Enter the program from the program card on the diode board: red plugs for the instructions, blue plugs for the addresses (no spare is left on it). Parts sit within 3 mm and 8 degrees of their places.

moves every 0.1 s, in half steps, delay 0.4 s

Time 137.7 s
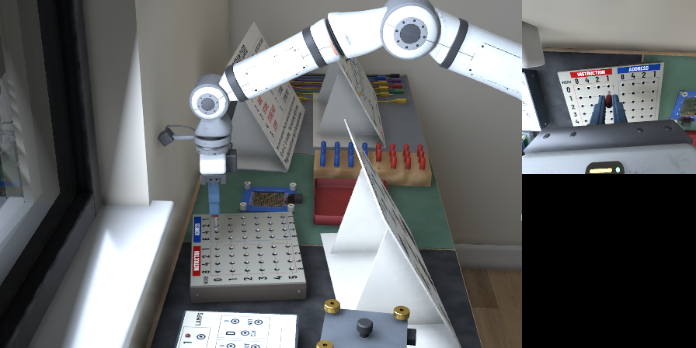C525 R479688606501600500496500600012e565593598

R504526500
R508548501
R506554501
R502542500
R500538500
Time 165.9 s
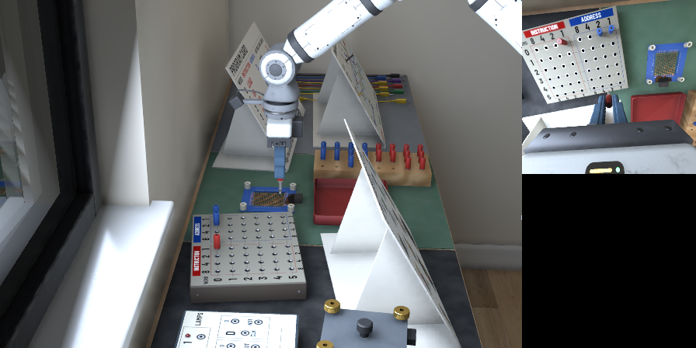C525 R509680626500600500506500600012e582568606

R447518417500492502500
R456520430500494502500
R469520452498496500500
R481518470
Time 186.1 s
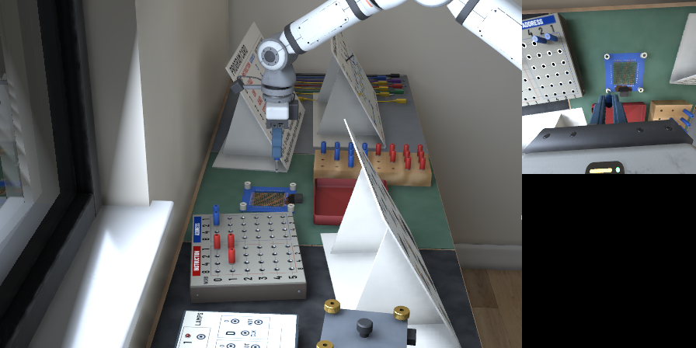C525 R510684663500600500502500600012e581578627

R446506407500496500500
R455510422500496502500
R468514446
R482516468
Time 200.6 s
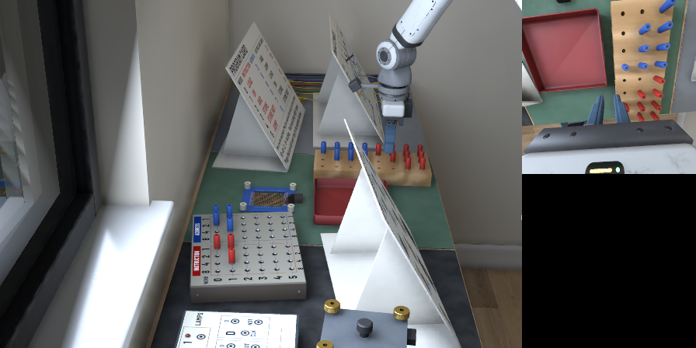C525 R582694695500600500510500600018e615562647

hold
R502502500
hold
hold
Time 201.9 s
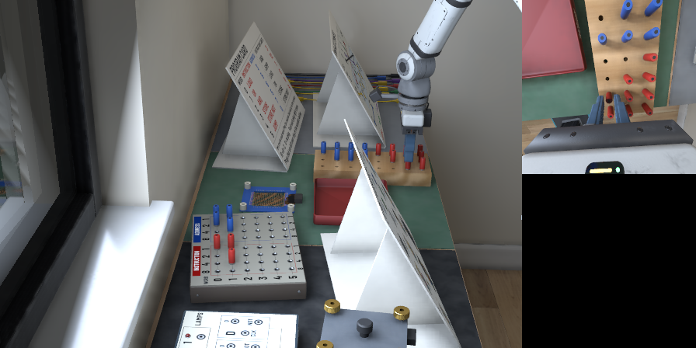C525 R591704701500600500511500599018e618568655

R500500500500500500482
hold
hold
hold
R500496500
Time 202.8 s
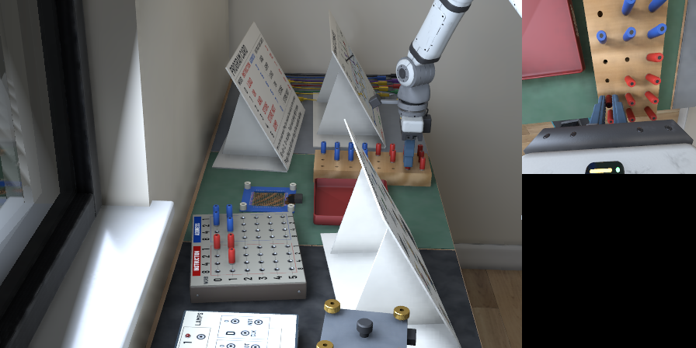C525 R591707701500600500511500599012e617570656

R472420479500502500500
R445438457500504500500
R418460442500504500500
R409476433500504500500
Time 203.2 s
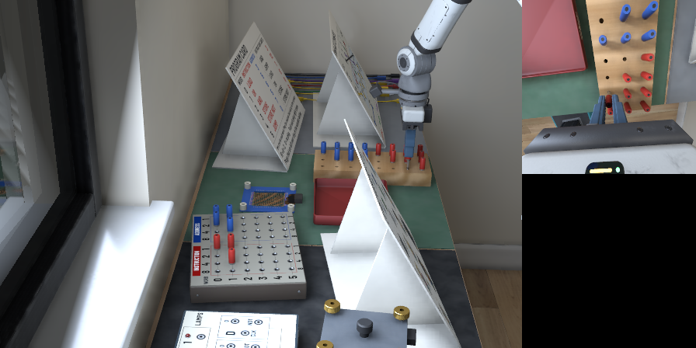C525 R591696701500600500511500599012e620562650

R403486430500506502500
R404488428498506502500
R404488428498506502500
R403488430500504500500
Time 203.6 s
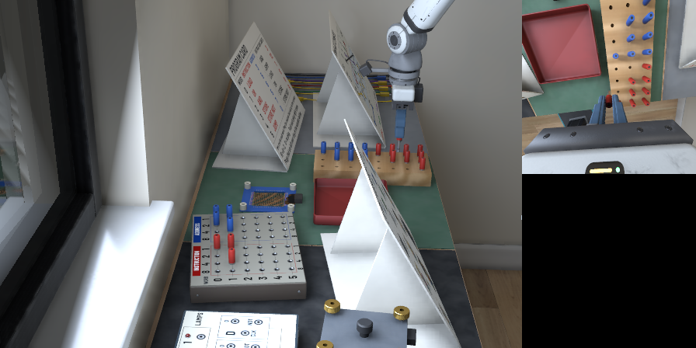C525 R581685694500600500513500599012e618557643

R404488428500504500500
R404488428500504500500
R406488427498504502500
R408490425
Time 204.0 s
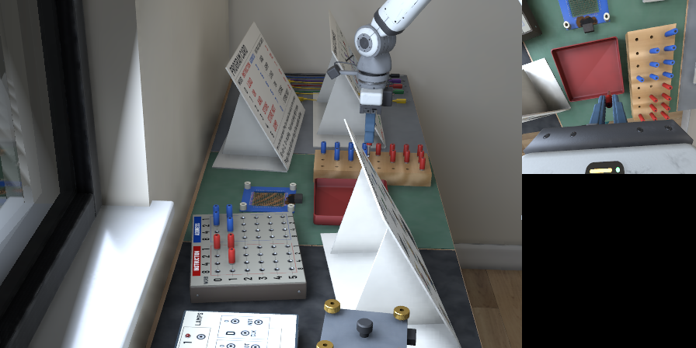C525 R559682678500600500517500598012e607557632

R413490417
R420492410500496500500
R429494405500490500500
R433498402500486502500
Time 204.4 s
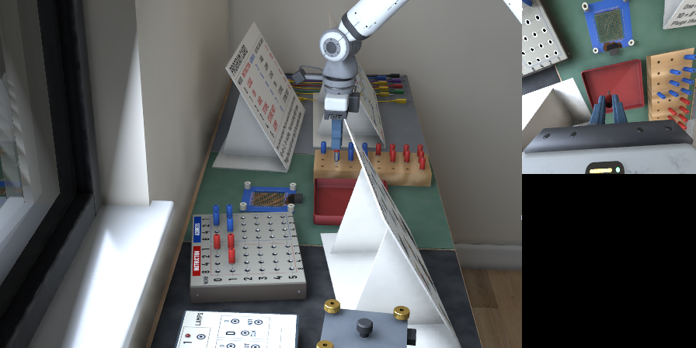C525 R539680663500600500520500598012e598560625

R435504400498486502500
R435510400498488500500
R437514400500488500500
R437516398500488500500
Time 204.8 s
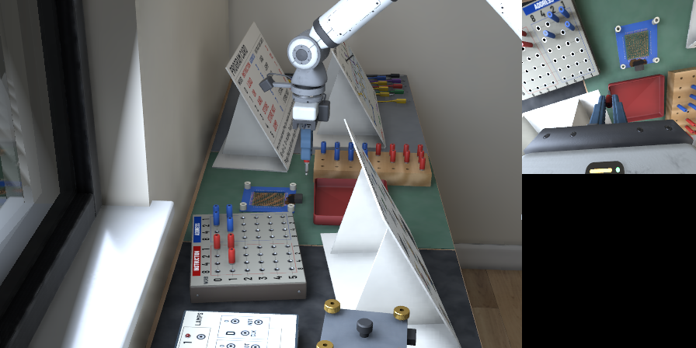C525 R523678645501600500516500599012e590562615

R437516398500486502500
R439518402500488502500
R444520413500488502500
R454522426498490500500
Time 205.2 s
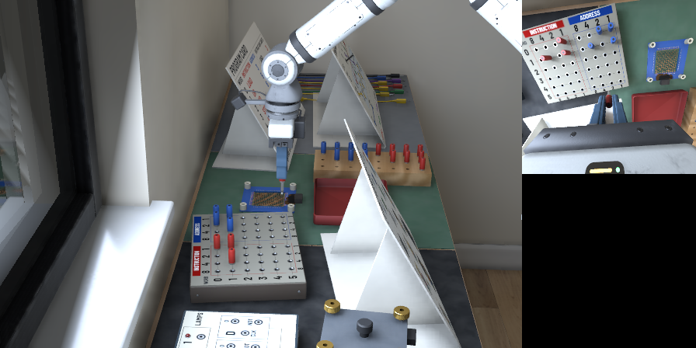C525 R512680627501600500508500600012e584566608

R468522448
R481520470500496500500
R492512485
hold
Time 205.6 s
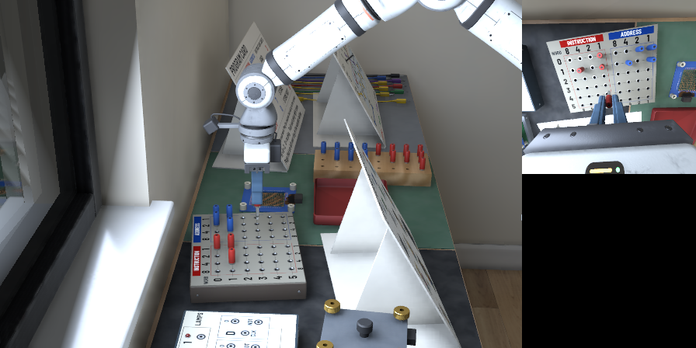C525 R498685606500600501498499600012e575575597

hold
hold
hold
R504524502
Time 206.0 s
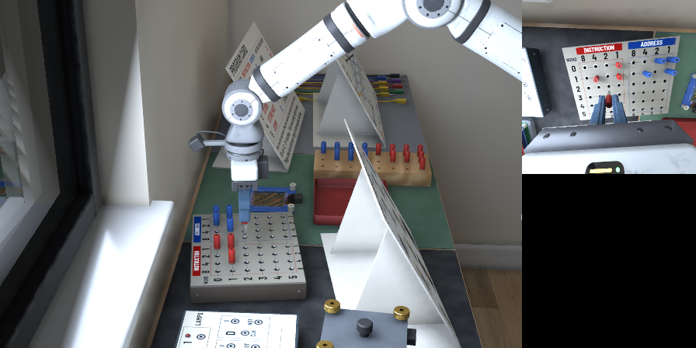C525 R494688600500600500495500600012e572578594

R506546503
R504554502
R500542500
R500538500
R500540500
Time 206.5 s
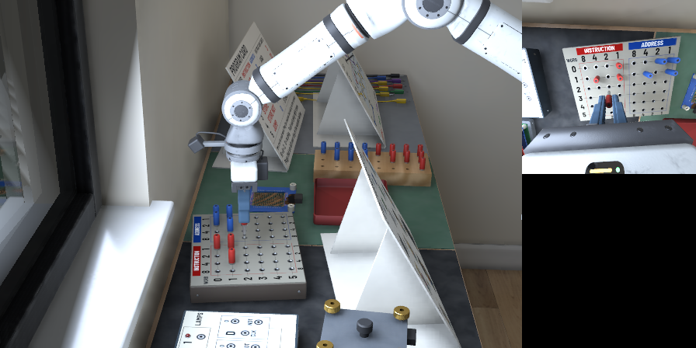C525 R495691600500600500496500600012e571580595

R500538500
R500530500
R502516500
hold
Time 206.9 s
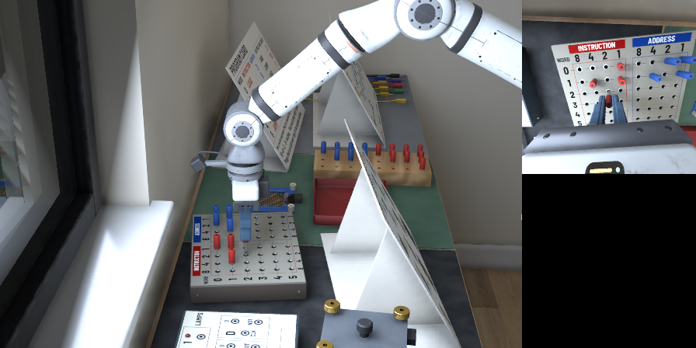C525 R495699600500600500496500600012e569584595

hold
R500502500500500500510
R500502500500500500506
hold
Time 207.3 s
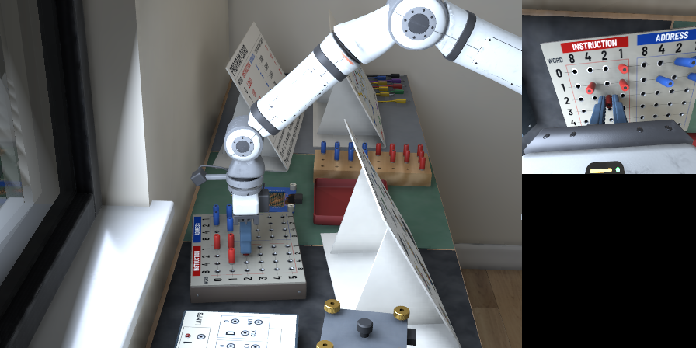C525 R495705600500600500496500600012e567587595

hold
R500488500
R500472500
R500458500
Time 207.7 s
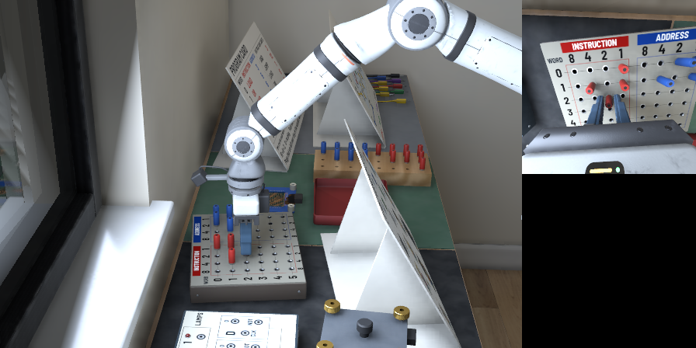C525 R495705600500600500496500600018e567588595

R502454500
R508458515500496500500
R515464542500490500500
R526474571500484500500
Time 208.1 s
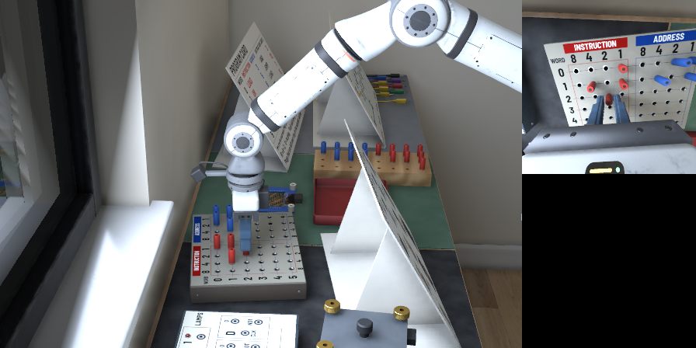C525 R495701600500600500496500600018e569585595

R533484593500480500500
R538490603500478500500
R540494607500476500500
R544496604500478500500
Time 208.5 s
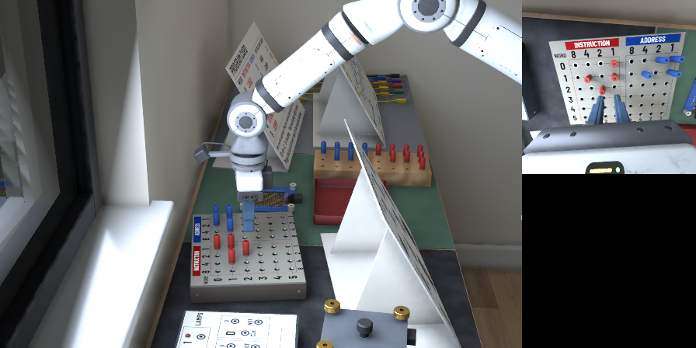C525 R498694608500600500489500599018e572579599

R546498602500482500500
R555498599
R561500596502500498500
R570500591502508498500
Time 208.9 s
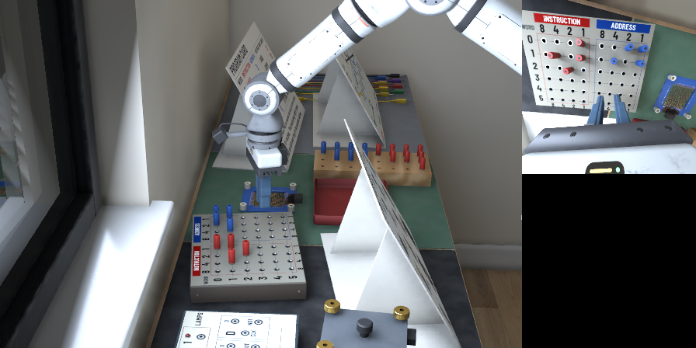C525 R506692629500600500474500596018e577575610

R573500585502512500500
R577500583500514500500
R579502582500514500500
R579502580500514500500
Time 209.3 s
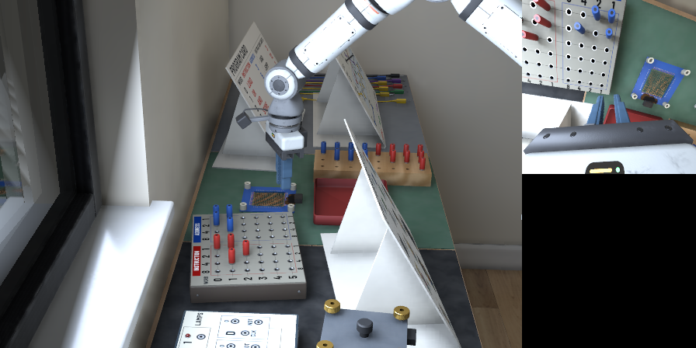C525 R516692646500600500471500596018e581573618

R581502578500514498500
R581502580502514498500
R581502580502514500500
R581502578500514500500
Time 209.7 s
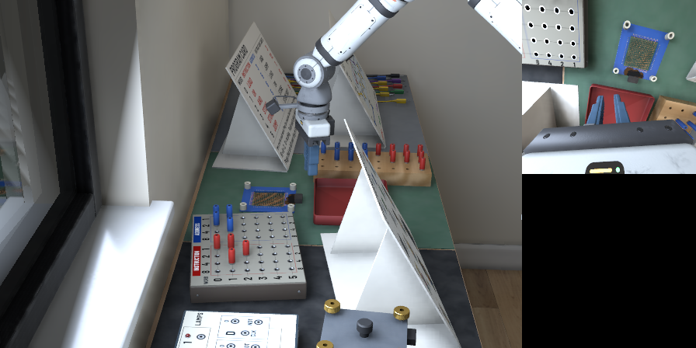C525 R532692663500600500480500598018e589569627

R581502578500514500500
R581502578500514498500
R581502578500514498500
R581504578500514498500
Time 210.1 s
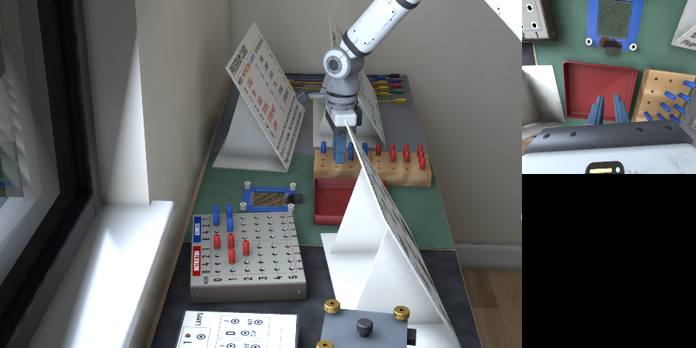C525 R551693681499600500491500600018e600566638

R583506578502514500500
R576510573502514500500
R567516564500512500500
R551522548500508498500
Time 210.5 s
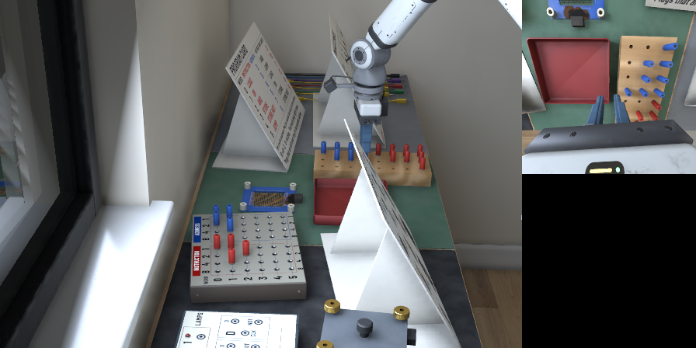C525 R565693694500600499500501600018e606567645

R533524532500506498500
R516518516
hold
hold
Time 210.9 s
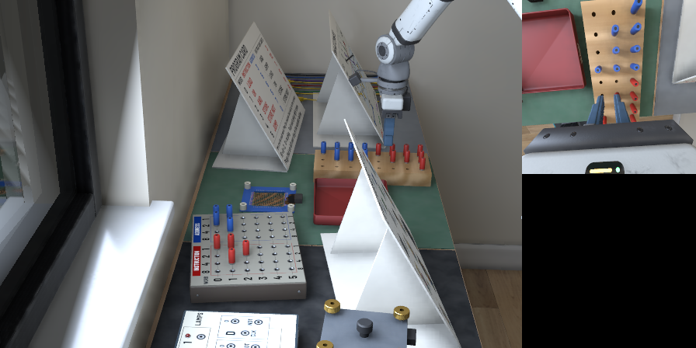C525 R581697709500600500509500600018e615570655

hold
hold
R500510500
R500520500
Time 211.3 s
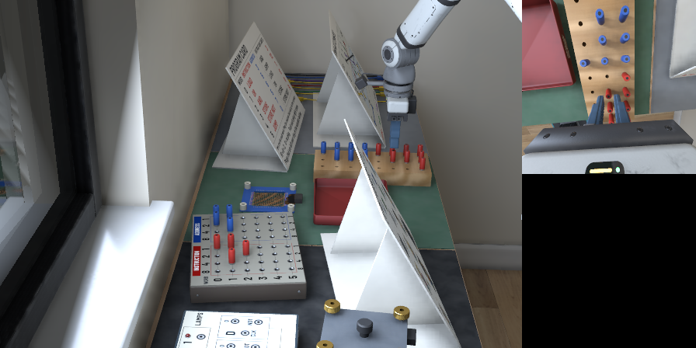C525 R583699711500600500511500599018e616572657

R500530500
R498532500
R500526500
R500520500
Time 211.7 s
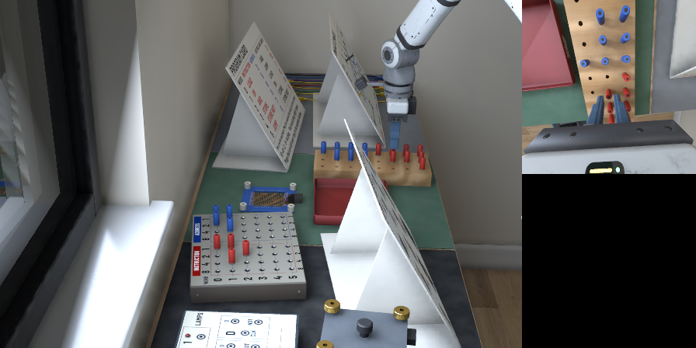C525 R583701711501600500511500599018e615573658

R500510500
hold
hold
hold
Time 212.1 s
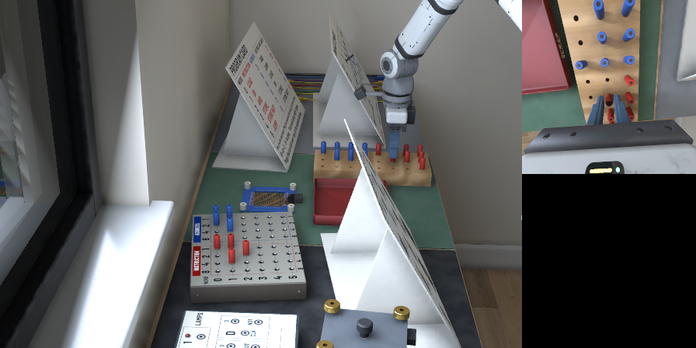C525 R583706711501600500511500599018e614576660

R500500500500500500482
hold
hold
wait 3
R500494500
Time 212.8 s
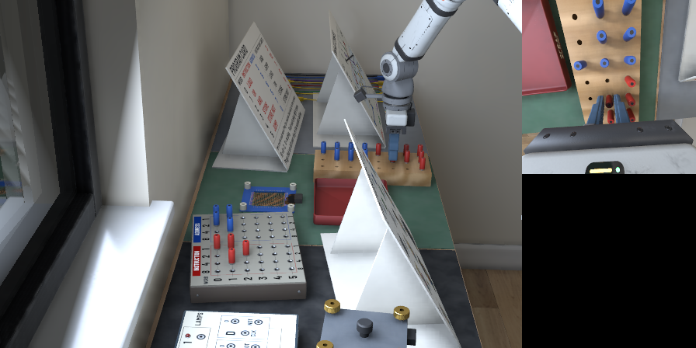C525 R583707711501600500511500599013e614577660

R500476500
R500452500
R502426500
R498414496
R477420475
